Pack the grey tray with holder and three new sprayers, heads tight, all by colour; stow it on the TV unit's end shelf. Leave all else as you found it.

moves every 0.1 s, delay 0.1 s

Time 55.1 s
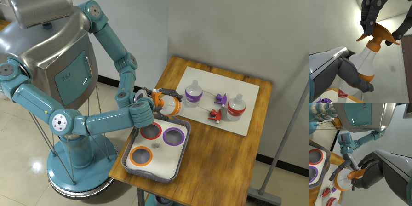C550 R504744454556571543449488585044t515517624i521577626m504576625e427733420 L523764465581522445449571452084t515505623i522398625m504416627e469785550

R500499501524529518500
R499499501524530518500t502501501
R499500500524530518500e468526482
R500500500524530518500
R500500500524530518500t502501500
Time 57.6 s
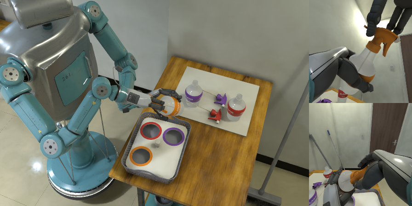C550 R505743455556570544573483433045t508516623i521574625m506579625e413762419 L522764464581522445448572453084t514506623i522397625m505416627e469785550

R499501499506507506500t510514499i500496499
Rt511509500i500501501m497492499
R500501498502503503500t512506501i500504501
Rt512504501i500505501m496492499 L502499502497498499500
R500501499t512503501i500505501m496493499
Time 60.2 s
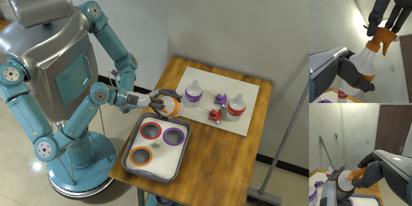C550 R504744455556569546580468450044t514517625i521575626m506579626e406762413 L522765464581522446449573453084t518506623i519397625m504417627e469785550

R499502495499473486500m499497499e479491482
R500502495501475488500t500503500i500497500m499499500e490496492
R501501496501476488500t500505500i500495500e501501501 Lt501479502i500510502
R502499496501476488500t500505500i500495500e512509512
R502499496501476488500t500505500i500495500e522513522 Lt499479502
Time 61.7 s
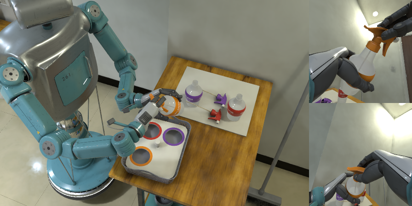C550 R503744453522551583567430525026t515533625i521570626m504578626e412761418 L523764465581521446449571451084t516506623i520398625m503417627e469785550

Rt500505500 Lt498480502m501509498
Rt500505500
Rt500505500
Rt500502499i500497499m500498499
Rt500505498i500494499m500496499
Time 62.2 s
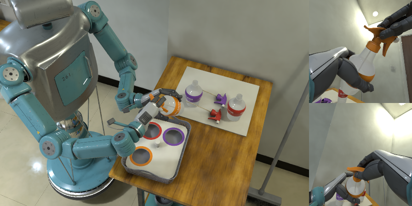C550 R503744453522551583567430525018t516540625i521569626m504578626e412761418 L523764465581521446449571451084t515506623i520398625m504416627e469785550

Rt501509496i500491498m500495499
Rt501515494i500489497m500494499
R500498501499501501500 L500500499500502502500
R501496502498503504500 L500500498499504504500
R501493503497506507500 L499499498498506507500
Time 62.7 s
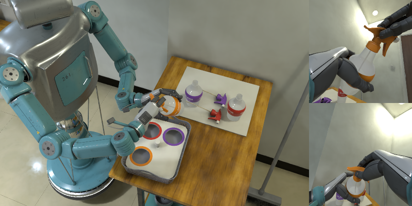C550 R503744453523552582568431525011t516542624i521567625m504571624e412761417 L523764464580523444447570452084t515506623i520398625m504416627e469785550

R502490504497509510500 L499499497497509510500
R504488506495512513500 L499498495496512513500e505499510
R505486507494514515500 L498498495495514515500e507498511
R507485507494515516500 L498497494494515516500e507498510
R508487506495515517500 L497498494494515517500e507497510
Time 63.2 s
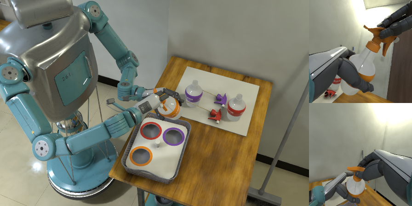C550 R505738455525564572586451514011t516543624i521567625m504571624e409754411 L521764461561533428424552460084t515506623i520398625m504416627e470785554

R510487506495515517500 L497497493494515517500
R511488506494515517500 L498497493494516516500
R512489505494516516500 L498497494494516516500
R513491504494515516500 L498498495495515516500
R511493503495513514500 L497498495496512514500
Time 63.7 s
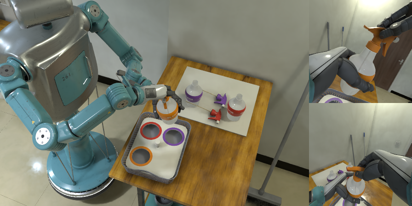C550 R511733458522579558597479492011t516543624i521567625m504571624e415736408 L519762457526538411404521480084t515506623i520398625m504416627e475783559

R509495502496510511500 L498498496496510511500t499486502i500508502m501506499
R506497500497507507500 L498499497497507507500t500496501i500502501m500502500
R504498500498504505500 L499500498498504504500t500501500i500499500m500499500
R502499500 L499500499499502502500t500501500i500499500m500499500
Lt499501500i500499500m500498500
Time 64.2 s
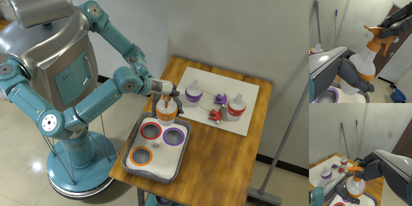C550 R514731458516585550598495478011t515543624i521567625m504571624e422726414 L517762455508535407400505493088t516508623i521395625m503415627e478781562

R500500500t502512495i499488497 Lt499502500i500499500m500498500
L500500500t499505500i500495497m500492499
Lt500509498i500486492m501480498
L500500501t500514494i500481487m501477496
L500498506t501510495i501482486m500482496
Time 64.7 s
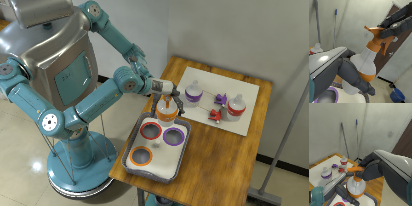C550 R514731458516585550598494479010t515543623i521567625m504571624e422726414 L517762455508535407400505493096t515515622i520389622m504400626e478781562

L499495512t500502498i501493493e505497512
L498492522t500497501i500501500m500497498
R499501500500501500500 L498489530i500506505
R496505498500503500500 L498487534t500498500i500506505
R492511496500506500500 L498487532i500506504
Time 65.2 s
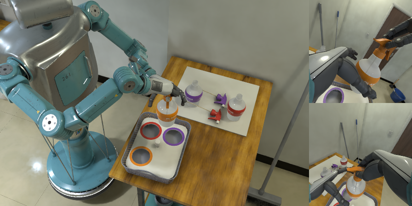C550 R514732458517585550597494477011t515543623i521567625m504571624e421726413 L516757468508535407400505493096t515519619i521381616m504388622e480779573

R486519492500510500500 L498491524i500505503
R479528488500514500500t504512496m500498500 L498494515i500505503
R472538485500519500500 Li500504503
R468544483500522500500
R466547482500524501500
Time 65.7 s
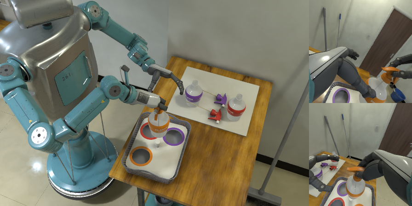C550 R504746452529585544588494454010t515543624i521566625m504570624e412734406 L515754475508535407400505493096t515518619i521387620m504388622e480778579

R467545483501523501500e472523489
R471539485500520500500e477519493
R477531488500516500500e484516497
R485521492500511501500e490511499
R491513495500507501500
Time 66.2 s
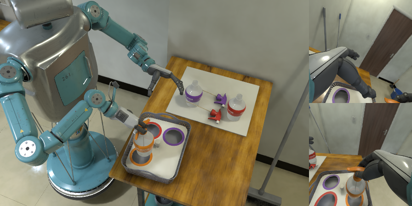C550 R489767444543584532566494425010t515543624i521566625m504570624e399746401 L515754475508535407400505493096t515518619i521388621m504388622e480778579

R496506498
hold
R500500500
hold
L500500501
R500500500500501500500
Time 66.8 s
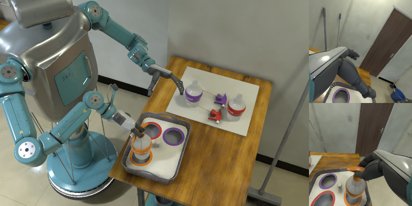C550 R488769443544585530563494423010t515543624i521566625m504570624e397748401 L515754475508535407400505493096t515518619i521388621m504388622e480778579

R499504503499501499500
R498510505498500499500
R498518505497500499500
R498524504
R499527503
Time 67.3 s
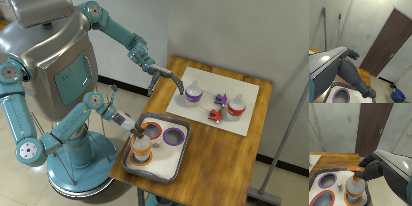C550 R487773444545585527562492422010t515543624i521566625m504570624e397750402 L515754475508535407400505493096t515518619i521388621m504388622e480778579

R500527501e495510502
R500521500
R500516499
R500511499
R500508500t503508497i500492498m500499499
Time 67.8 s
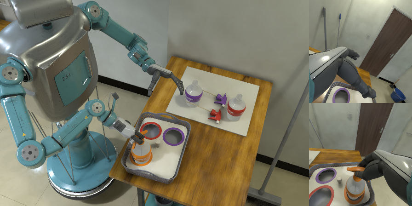C550 R487785445546585527562491422010t515543624i521566625m504570624e395756403 L515754475508535407400505493096t515518619i521388621m504388622e480778579

Rt501502500i500498500m500499500
R500502500t500499500i500501500m500501500
Rt500499500i500501500m500502500
Rt500498499i500502499m500503500
Rt500497500i500502500m500503500
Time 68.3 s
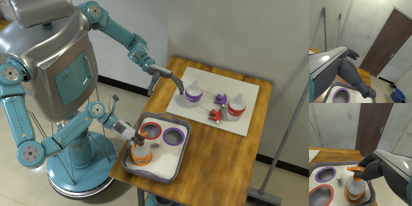C550 R487787445546585527562491422014t515541624i521569626m504571624e394757403 L515754475508535407400505493096t515518619i521388621m504388622e480778579

Rt500490500i500506500m500506501
Rt500482500i500509500m500509500
Ri500507500m500506501
Rt500489500i500502500m500502500
Ri500498500m500498500
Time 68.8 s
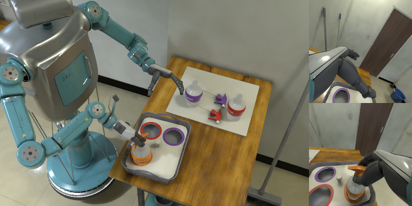C550 R487787445545585527562491422039t515525624i521577625m504580625e394757403 L515754475508535407400505493096t515518619i521388621m504388622e480778579

Ri500496500m500496500
Ri500496500m500496500
Rm500496500
Rm500496500
hold
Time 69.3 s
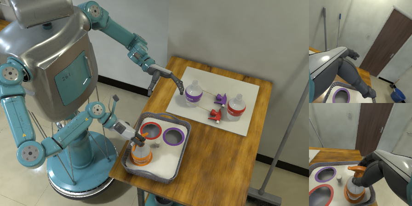C550 R487787445546585527562491422037t515522624i521573625m504575625e394757403 L515754475508535407400505493096t515518619i521388621m504388622e480778579

hold
hold
R499494500t500497500i500503500m500502500 L502499505500499500500
R498488499 L505498512500497500500e502497509
R497480498t500497500 L508496522500494501500e501496516
R496475498 L512496531500492501500e498496522
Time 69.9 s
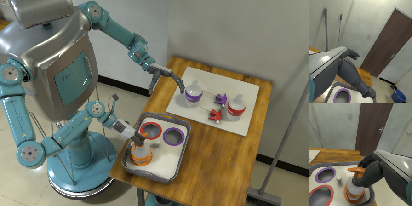C550 R487785444546585527562491422039t515520624i521574625m504574625e394756403 L516754477510535407400505491096t515518619i521388621m504388622e481778581

R497476498 L516498542500490501500e494496530
R498484500 L519502550499487501500e490496537
R499492500 L520509553499486500500e484496541
L520517552499486500500e478496541
L519527549500487501500
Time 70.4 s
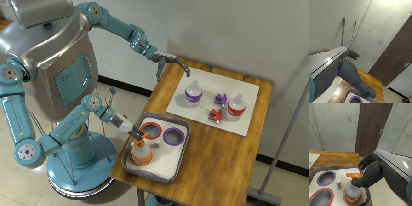C550 R485775444546585527562491422041t515519624i521575625m504575625e395752401 L526754500527534410404503472096t515518619i521388621m504388622e476776598

L518536545500488501500
L516544540500489501500
L514548535499490500500e466508517
L512551531499491500500
L511552530500492501500
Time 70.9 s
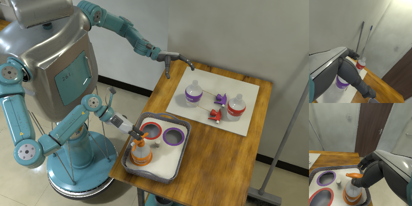C550 R485775444546585527562491422041t515519624i521575625m504575625e395751401 L535774524545534417412501452096t515518619i521388621m504388622e460777614

L511552529500492501500e471514498
L511550527500493500500e474514494
L509543523500494500500e479514491
L507534519500494501500e484512490
L506523514e489509492
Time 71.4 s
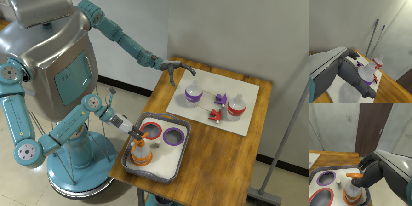C550 R485775444545585527562491422041t515519624i521575625m504575625e395752401 L541800539555534424419501442096t515518619i521388621m504388622e445784613

L504515508500497500500e493505494
L502508504e497503497
Le499501499
L500500500
hold
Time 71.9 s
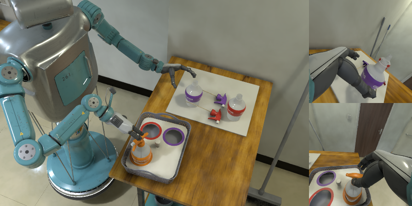C550 R485775444545585527562491422041t515519624i521575625m504575625e395752401 L543807543558534426422500438096t515518619i521388621m504388622e442786610

hold
L502501497
L505503493
L510507487
L514509482
L518511477
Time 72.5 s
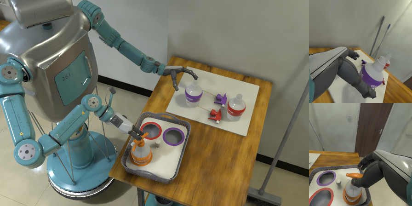C550 R485775444546585527562491422041t515519624i521575625m504575625e395752401 L546809539558534426422500438096t515518619i521388621m504388622e443788607

L520512474
L519512475e517506473
L515510479t500498501i500504502m500503501
L511506486t500496503i500506504m500505503
L507504491
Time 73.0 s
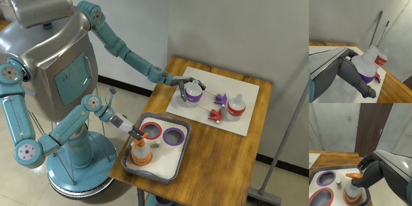C550 R485775444546585527562491422041t515519624i521575625m504575625e395751401 L555815527558534426422500438096t515518620i521390622m504389622e451792592

L504502495t500495502i500506502m500504502
L501501499t500498501i500502501m500505501
Lm500505501
hold
Lm500505500
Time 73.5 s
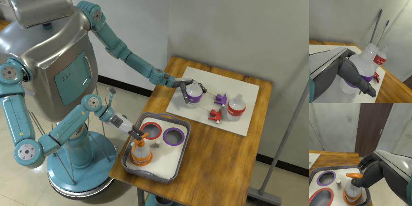C550 R485775444546585527562491422041t515519624i521575625m504575625e395751401 L557816525558534426422500438096t515516622i521394624m504396625e453793589

Lm500505500
hold
Lm500505500
Lm500505500
Lm500505500
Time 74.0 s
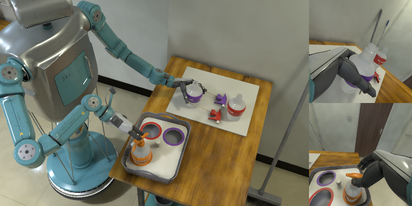C550 R485775444546585527562491422041t515519624i521575625m504575625e395751401 L557816525558534426422500438096t515516622i521394624m504403625e453793589

Lm500505500
Lm500505500
Lm500505500
Lm500505500
Lm500505500
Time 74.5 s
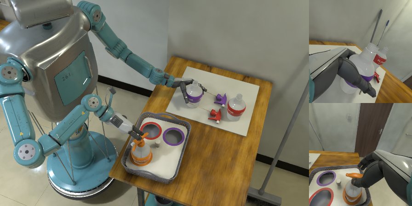C550 R485775444546585527562491422041t515519624i521575625m504575625e395751401 L557816525558534426422500438096t515516622i521394624m504410625e453793589

Lt500491503i500504502m500501500
Lt500479505i499512503m500505499
Lt500468506i499519505m500509499
Lt500468504i499519504m500513498
Li499518503m500514498
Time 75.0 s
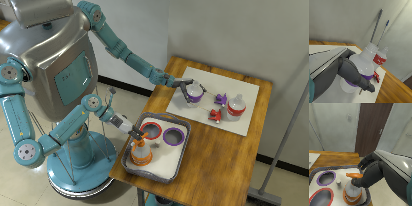C550 R485775444546585527562491422041t515519624i521575625m504575625e395751401 L557816525558534426422500438087t516506625i521398625m504411625e453793589

Lt500476502
Lt499479502i499517503m500513498
hold
hold
R501498499498498502500 L500495500
R502495497497495504500 L499488500501501500500
